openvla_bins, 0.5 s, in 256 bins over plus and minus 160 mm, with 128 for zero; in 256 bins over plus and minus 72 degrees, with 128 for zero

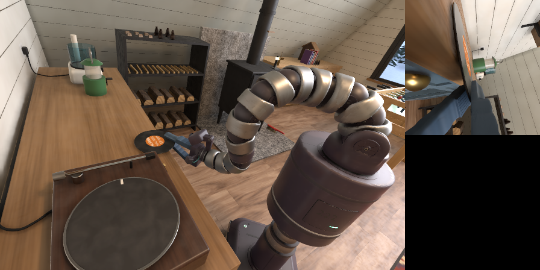R -161 6 878, -86 -40 33, 17 -82 -55, 2. Camera 519, 16 -82 -55

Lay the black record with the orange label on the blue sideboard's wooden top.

128 129 129 128 128 128 0
